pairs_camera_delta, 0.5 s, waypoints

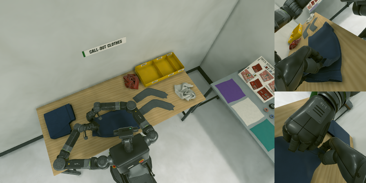R -439 281 1699, 3 44 90, -89 43 -18, 0, tips 16 51 119, 20 60 126, 4 55 125, -13 52 122, -28 53 109. L -394 364 1659, 2 43 90, -89 42 -18, 0, tips 12 -48 121, 23 -54 125, 3 -56 125, -13 -51 122, -27 -51 109. Base. Camera 1736, 4 -47 -88

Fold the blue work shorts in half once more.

R: position x=-10 y=+10 z=+14 rotation rx=+0.1 ry=+0.0 rz=+0.2 thumb thumb_x=+4 thumb_y=+23 thumb_z=-14 index index_x=-1 index_y=-24 index_z=-11 middle middle_x=+1 middle_y=-9 middle_z=-5 ring ring_x=+0 ring_y=+0 ring_z=+0 little little_x=+0 little_y=+0 little_z=+0 | L: position x=-19 y=+24 z=+24 rotation rx=-0.3 ry=+0.2 rz=-0.1 thumb thumb_x=+8 thumb_y=-28 thumb_z=-17 index index_x=-4 index_y=+20 index_z=-10 middle middle_x=+2 middle_y=+12 middle_z=-5 ring ring_x=+0 ring_y=+1 ring_z=+0 little little_x=+0 little_y=+0 little_z=+0
